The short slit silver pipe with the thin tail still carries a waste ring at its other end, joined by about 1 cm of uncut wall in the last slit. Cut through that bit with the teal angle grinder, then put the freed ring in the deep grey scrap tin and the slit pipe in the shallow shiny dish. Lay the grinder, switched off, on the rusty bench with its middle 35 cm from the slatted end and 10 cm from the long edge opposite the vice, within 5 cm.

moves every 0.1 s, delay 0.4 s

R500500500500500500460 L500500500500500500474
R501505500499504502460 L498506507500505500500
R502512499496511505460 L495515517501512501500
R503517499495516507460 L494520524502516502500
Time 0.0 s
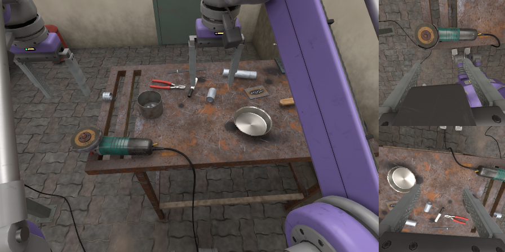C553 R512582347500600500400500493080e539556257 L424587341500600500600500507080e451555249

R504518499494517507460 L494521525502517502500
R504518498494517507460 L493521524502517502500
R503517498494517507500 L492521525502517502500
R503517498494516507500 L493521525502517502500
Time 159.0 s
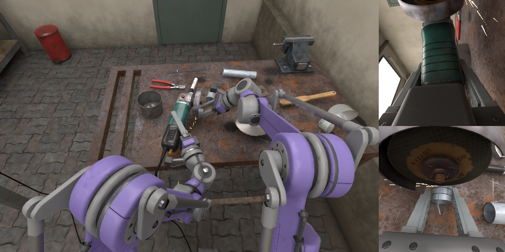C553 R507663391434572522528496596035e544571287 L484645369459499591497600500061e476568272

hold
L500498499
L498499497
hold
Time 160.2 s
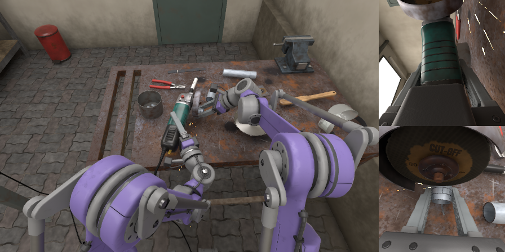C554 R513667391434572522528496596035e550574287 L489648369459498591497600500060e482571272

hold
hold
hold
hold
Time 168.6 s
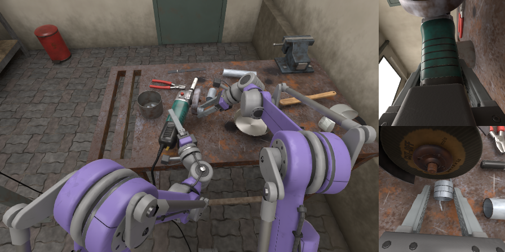C553 R509661391433572517528504596043e545573289 L481642369459499591496600500060e474566269

R500499499515500496500
R500499499509500497500
hold
hold
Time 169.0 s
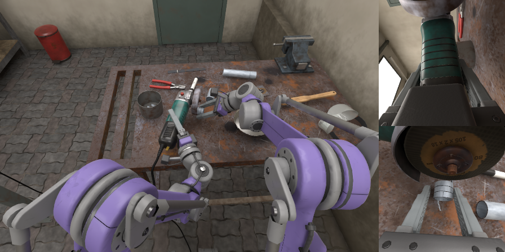C554 R515665391437570534526478594043e550571282 L487645369459499591496600500060e479569270

R500500500500500500460
R500499499500500500460
R500499499500500500461
hold
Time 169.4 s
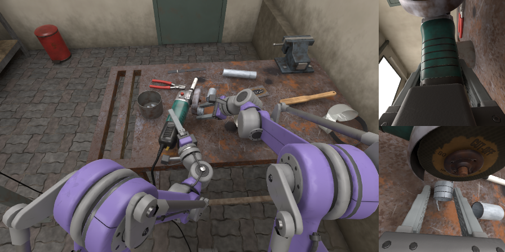C553 R509661391440568542526467591043e544565278 L481642369459499591496600500060e474566269

hold
hold
R500500499499500501500
R500499499493500502500
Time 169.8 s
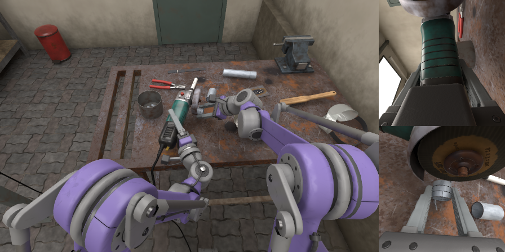C554 R515664391440568542525467591035e549568278 L487645369459499591496600500060e479569270

R501499499487500504500
R501499500484500505500
R500499500484500505500
R500499500484500504500
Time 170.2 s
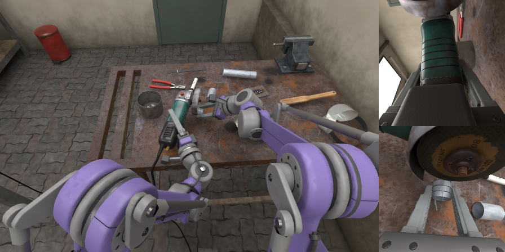C553 R509661391439568541526469591035e544565278 L481642369459499591496600500060e474566269

R500499499484500505500
R500500499484500505500
R500500499484500505500
R500500499484500505500
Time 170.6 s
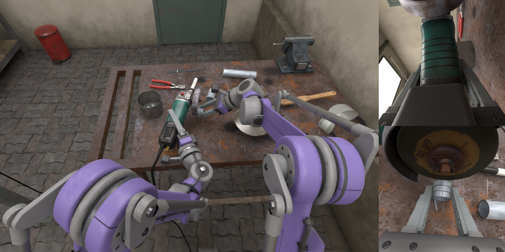C554 R515664391434572521527496596035e550573286 L487645369459499591496600500060e479569269

R500500500485500504510
R500499499491500503508
R500499499497500501500
R500500499
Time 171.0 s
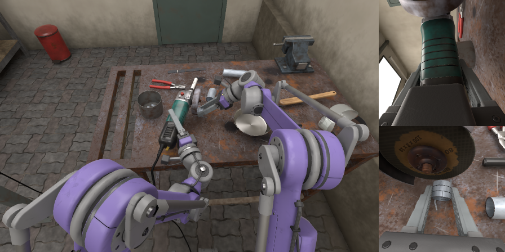C554 R515664391429571506527519594035e551578291 L487645369459499591496600500060e479569269

R500500500501500500503
R500500500506500498500
R500500499512500496500
R499500498515500496500
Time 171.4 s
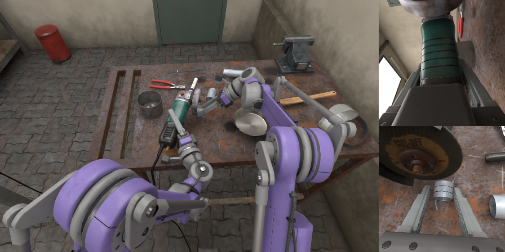C554 R515664391427569498526530592043e552583296 L487645369459499591496600500060e479569269

R499500499515500496500
R499500500514500496500
R500500500513500496500
R500500499509500497500
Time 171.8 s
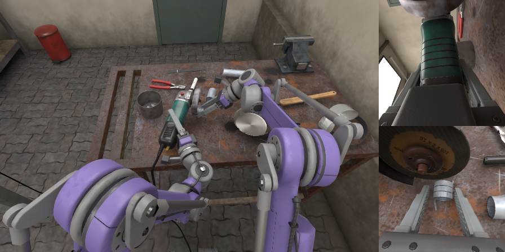C554 R515665391430571506527518595046e552580293 L487645369459499591496600500060e479569269

hold
hold
hold
hold
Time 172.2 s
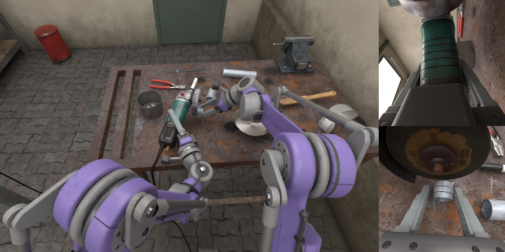C554 R514665391434572520527498596046e551574287 L487645369459499591496600500060e479569269

hold
hold
hold
hold
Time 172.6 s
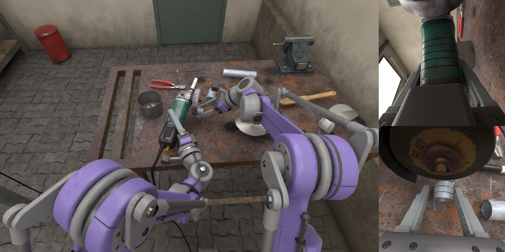C554 R514665391434572521527496596046e550574286 L487645369459499591496600500060e479569269

hold
hold
hold
hold
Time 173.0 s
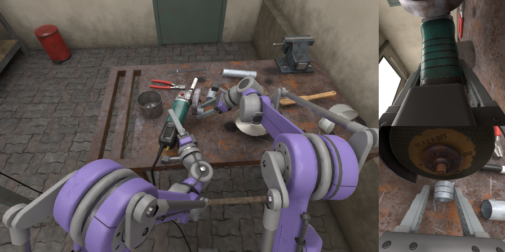C554 R514665391434572521527496596046e550574286 L487645369459499591496600500060e479569270

hold
hold
hold
hold
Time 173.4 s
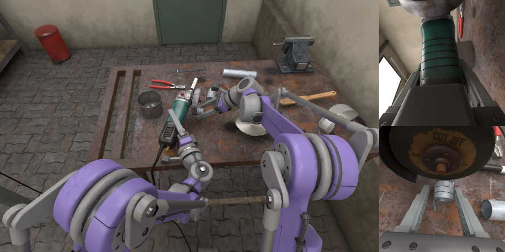C553 R509662391434572522527496596046e545570286 L481642369459499591496600500060e474566269

hold
hold
R499500501494500502500
R498501503489500504500
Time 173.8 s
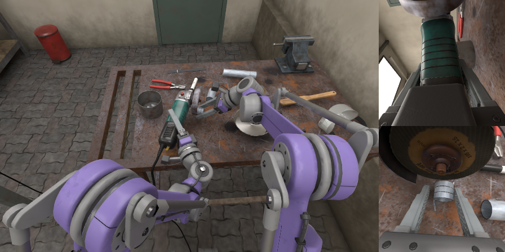C553 R509662391434572522527496596046e545570286 L481642369459499591496600500060e474566269

R498503503488500504500
R498502500489500503500
hold
R499500499498500500500
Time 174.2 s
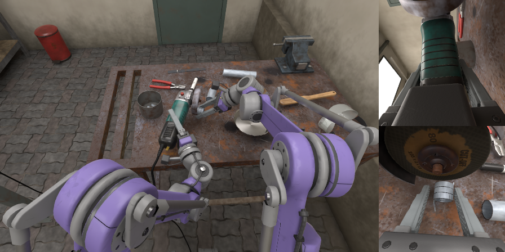C553 R509662391433572517527503596046e545571287 L481642369459499591496600500060e474566270

hold
R500500499500500500460
R500499499500500500460
R500499499500500500460
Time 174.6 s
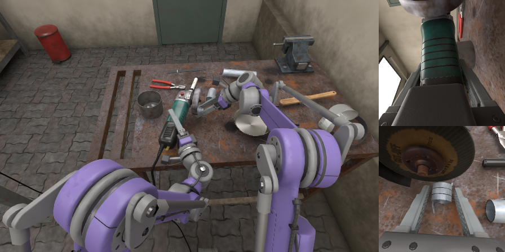C554 R513666392430571508527516595046e551579293 L487645369459499591496600500060e479569269

R500500499500500500464
hold
hold
hold
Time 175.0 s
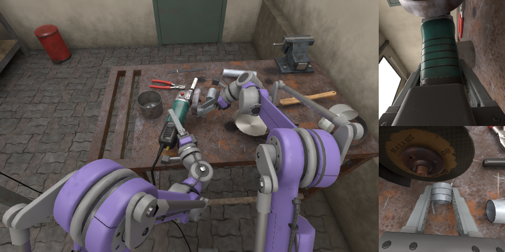C554 R513666392430571508527516595036e551579293 L487645369459499591496600500060e479569269

hold
R500499500503500499500
R500499500508500498500
R500500500511500497500
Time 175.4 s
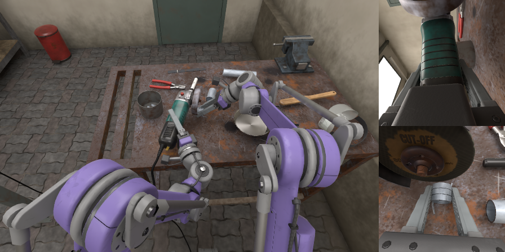C553 R508663392430571508527516595035e545576293 L481642369459499591496600500060e474566269

R500500499512500497500
R501501500510500497500
R501502500
R501503500
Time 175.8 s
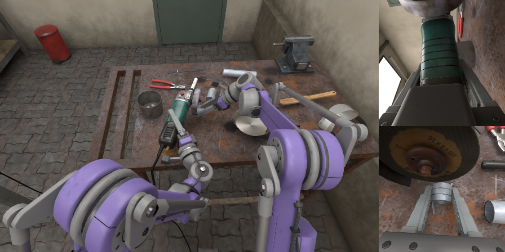C554 R513666392432572515527506596035e551577290 L487645369459499591496600500060e479569269

hold
hold
hold
hold
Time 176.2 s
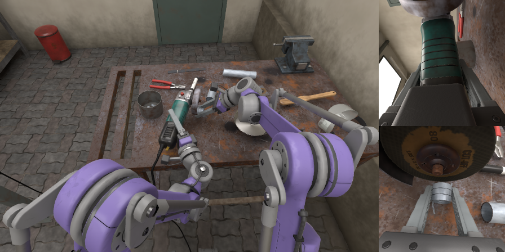C553 R508663392434572522528496596035e545571287 L481642369459499591496600500060e474566270

hold
hold
hold
hold
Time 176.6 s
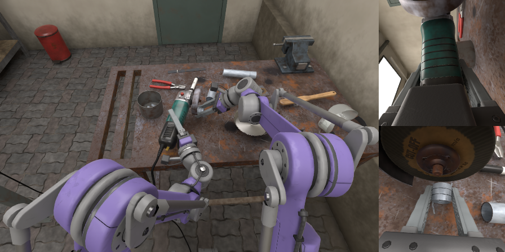C553 R508663392434571522528496596035e545571287 L481642369459499591496600500060e474566270

hold
hold
hold
hold
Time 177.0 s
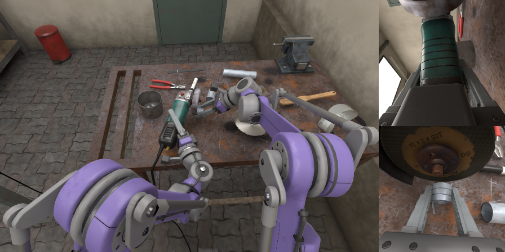C553 R508663392434571522528496596035e545571287 L481642369459499591496600500060e474566270

hold
hold
hold
hold
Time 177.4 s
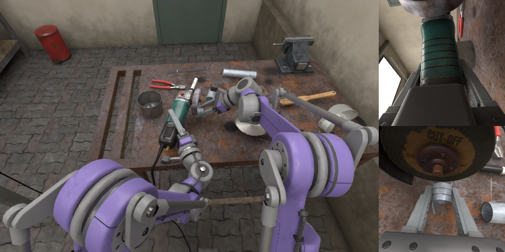C553 R508663392434571522528496596035e545571287 L481642369459499591496600500060e474566270

hold
L503497504
L505497508502499500500
L506497509502498501500
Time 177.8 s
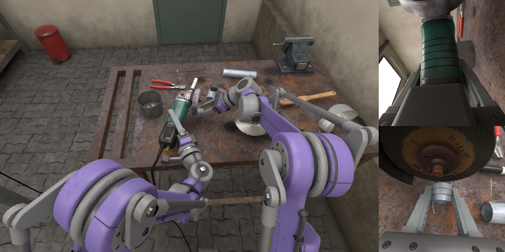C553 R508663392434572522528496596035e545571287 L481642369459499591496600500060e474566270

L507499509502499502500
L507501509
L506502508502500501500
L503502505
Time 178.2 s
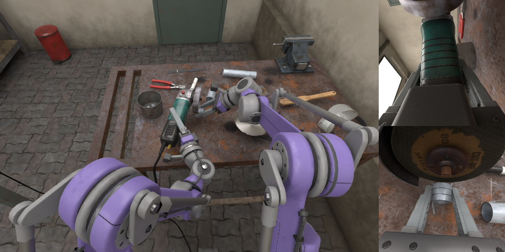C553 R508663392434572522528496596035e545571287 L483641371458498591495600500060e475567271

L501501502
L500501500
L500501499
hold
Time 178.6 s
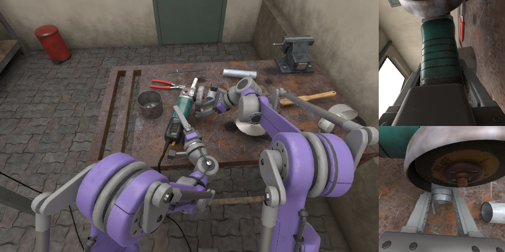C553 R508663392434572522528497596035e545571287 L485643375457496590492600501060e477570274

hold
hold
hold
hold
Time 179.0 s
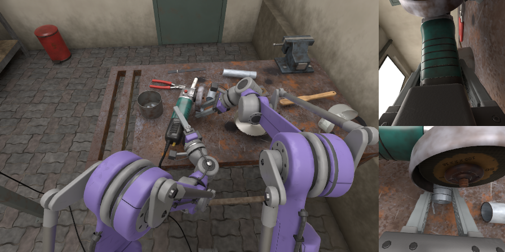C553 R508663392434571522527496596035e545571287 L485644375457495590493600502060e478571276

hold
hold
hold
R500503501
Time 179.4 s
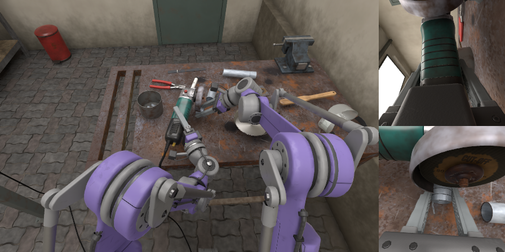C553 R508663392434571522527496596035e545571287 L485644375457495590493600502060e478571276

hold
hold
hold
L500493500
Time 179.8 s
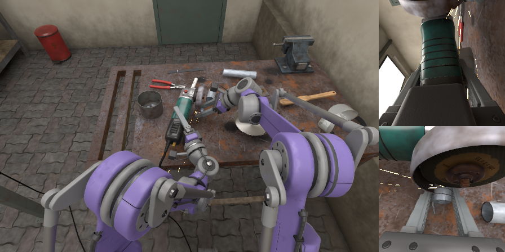C553 R508663392434572521527497596036e545571287 L485644375457495590493600502060e478571276

L499489500
L498489500
L497492500
hold
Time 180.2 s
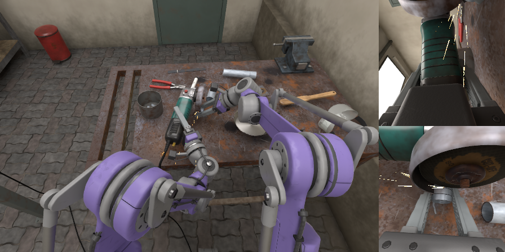C553 R508663392434572522528497596035e545571287 L485644375458496590492600501060e478571275

hold
L500497500
hold
hold
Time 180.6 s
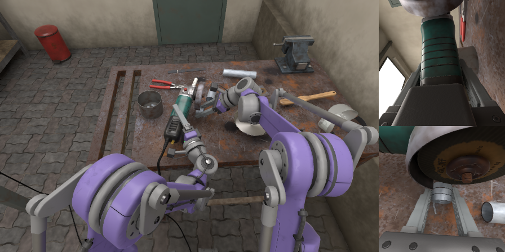C553 R508663392434572521527497596035e545571287 L484642375458496590492600501060e476569273

hold
hold
hold
hold
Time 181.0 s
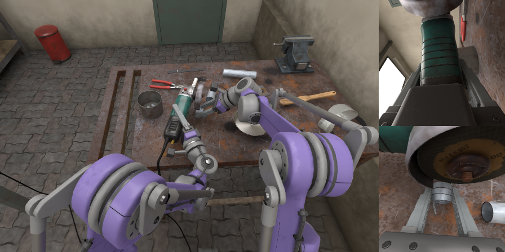C553 R508663392434572521527497596035e545571287 L484641375457496590492600501060e476569273

hold
hold
hold
hold
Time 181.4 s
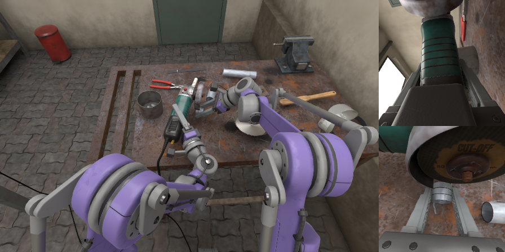C553 R508663392434572521527497596035e545571287 L484641375457496590492600501060e476569273

hold
hold
hold
hold
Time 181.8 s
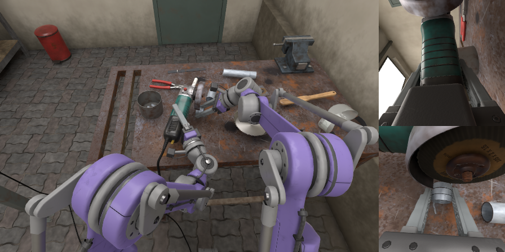C553 R508663392434572521527497596035e545571287 L484641375457496590492600501060e476569273

hold
hold
hold
hold
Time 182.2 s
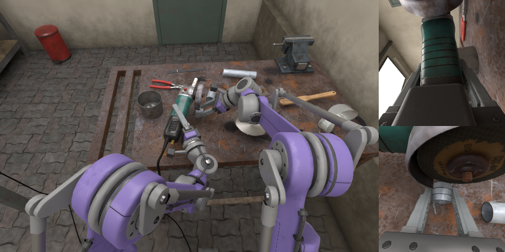C553 R508663392434572521527497596035e545571287 L484641375457496590492600501060e476569273

hold
hold
hold
L502500499502499500500
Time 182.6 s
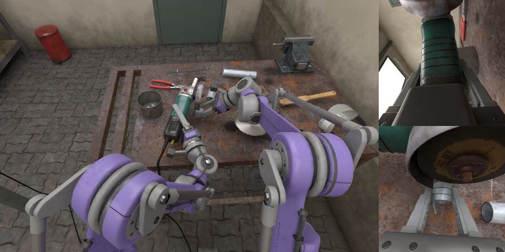C553 R508663392434572521527497596035e545571287 L484641375457496590492600501060e476569273

L504502499
L504502499502500500500
L501502500
L500502500
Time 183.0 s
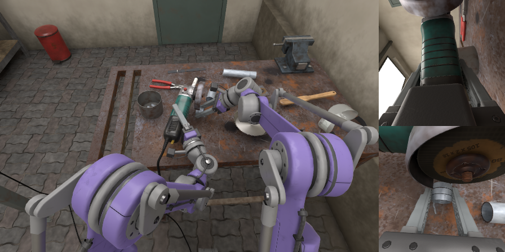C553 R508663392434572522527496596035e545571287 L484642375457495590492600501060e477569274

L500501500
hold
hold
hold
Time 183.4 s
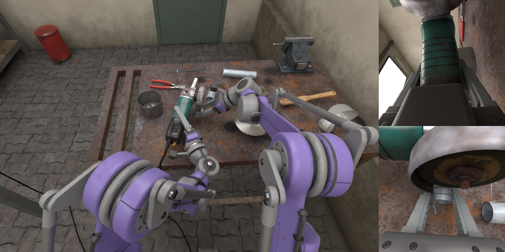C554 R513666392434572521527496596035e550575288 L491647375457495590491600501060e484574275

hold
hold
hold
hold
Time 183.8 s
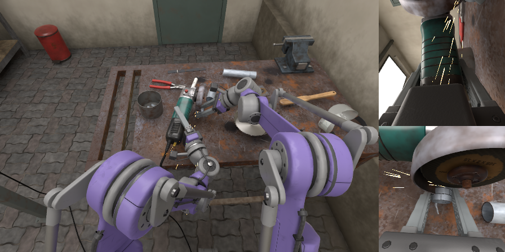C553 R508663392434572521527497596036e544572287 L486644375457494590491600502060e479572276

hold
hold
hold
hold
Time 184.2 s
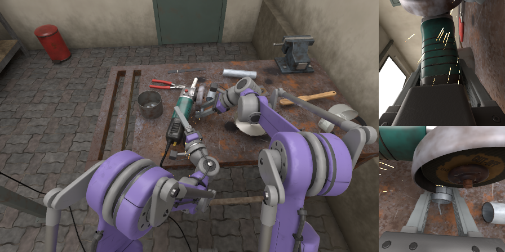C554 R513667392434572520527497596035e550575288 L491648375457494590491600502060e484575276

hold
hold
hold
hold
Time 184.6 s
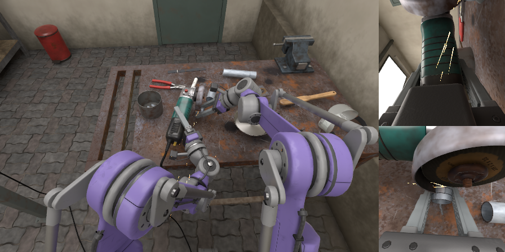C554 R513667392434572522528496596036e550575288 L491648375456494590491600502060e484575276

hold
hold
hold
R500500500
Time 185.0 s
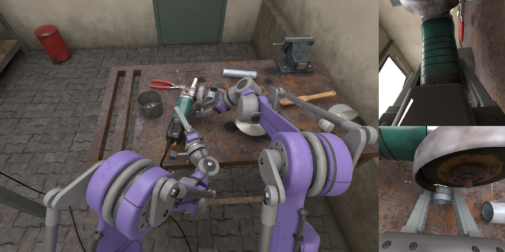C554 R513667392434572520527497596036e550575288 L491648375456494590491600502060e484575276

hold
L500492499
L499488499
L498489499
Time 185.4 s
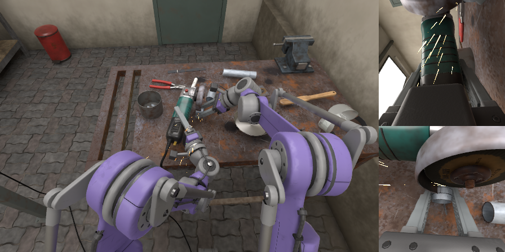C554 R513667392434572521527497596035e550575288 L491648375456495590491600502060e484575276

L497492500
L498494500
hold
hold
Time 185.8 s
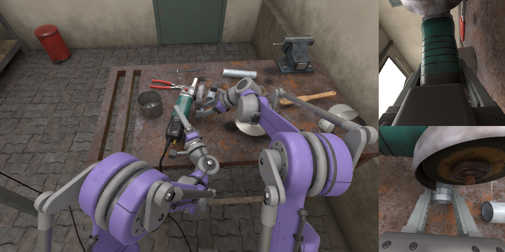C554 R513667392434572521527497596035e550575288 L491645375457495590491600501060e483573274

hold
hold
hold
hold
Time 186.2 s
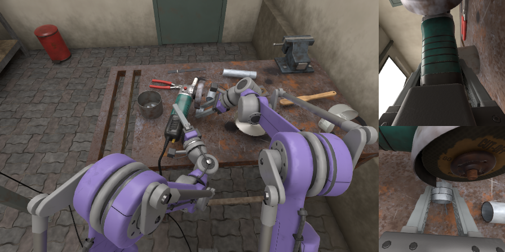C554 R513667392434572521527497596035e550575288 L490644375457495590491600501060e482572273

hold
hold
hold
hold
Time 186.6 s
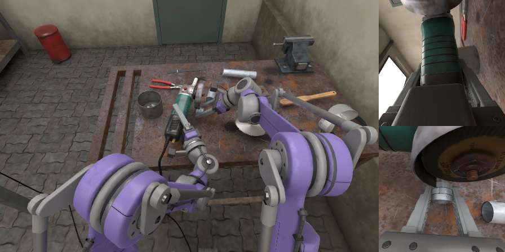C554 R513667392434572521527497596035e550575288 L490644375457495590491600501060e482572273

hold
hold
hold
hold
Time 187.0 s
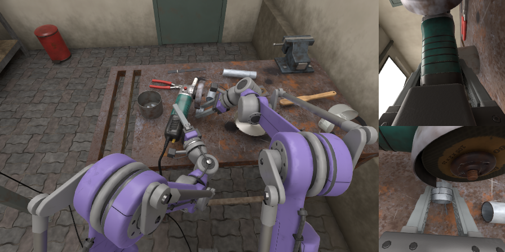C554 R513667392434572521527497596035e550575288 L490644375457495590491600501060e482572273

hold
hold
hold
hold
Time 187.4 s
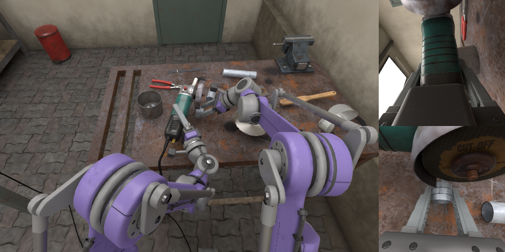C554 R513667392434572521527497596035e550575288 L490644375457495590491600501060e482572273

hold
hold
hold
hold
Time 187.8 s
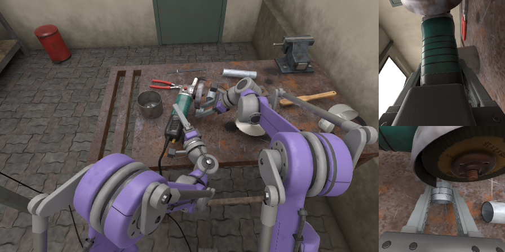C554 R513667392434572521527497596035e550575288 L490644375457495590491600501060e482572273

hold
hold
R500499499496500501500 L500497498
R499498499491500503500 L499496496
